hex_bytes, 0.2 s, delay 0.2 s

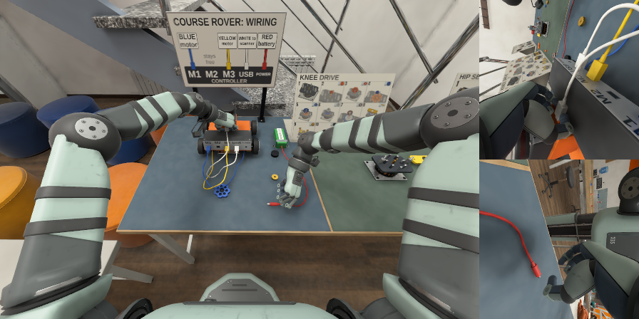R 132 492 260, -49 87 2, -2 1 -100, 14, tips 14 20 91, 14 58 91, 6 36 62, -8 34 55. L -52 434 540, -1 89 45, -100 0 -2, 8, tips 14 -24 90, 15 -53 89, 5 -37 59, -9 -34 53. Base. Head 0 49. Camera 545, 0 75 66, 100 0 0

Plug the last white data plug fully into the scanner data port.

7FC802800800800800D268008008008008008008008008008008008008177FB7F67FC7D37E0E5D800800800800800800800800800800800800800800800800800
